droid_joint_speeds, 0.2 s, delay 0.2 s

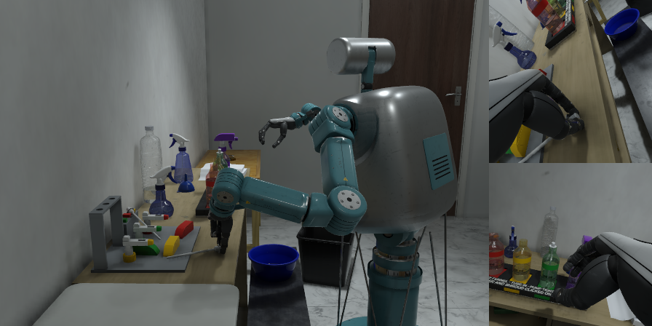R joints 66 26 -46 118 54 -60 47, 515 42 950, -4 64 -77, 82 47 34, 32, tips 15 24 124, 21 70 125, 4 71 125. L joints -31 33 73 105 90 -89 -61, 227 570 766, 1 1 -100, -91 41 -1, 0, tips 15 -35 124, 16 -55 126, 7 -44 64. Torso joints 170. Base. Camera -570 1292 1225, 68 -70 -21, -72 -70 -2

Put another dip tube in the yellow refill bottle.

[0.00, 0.00, 0.00, 0.00, 0.00, 0.00, 0.00, 0.67, 0.000, 0.000, 0.000, 0.000, 0.000, 0.000, 0.000, 0.000, 0.000, -0.07, 0.17, 0.30, 0.13, 0.21, -0.20, 0.35, 1.00, 0.000, 0.000, 0.000, 0.000, 0.000, 0.000, 0.000, 0.000, 0.000, 0.000, 0.000, 0.000, 0.00]
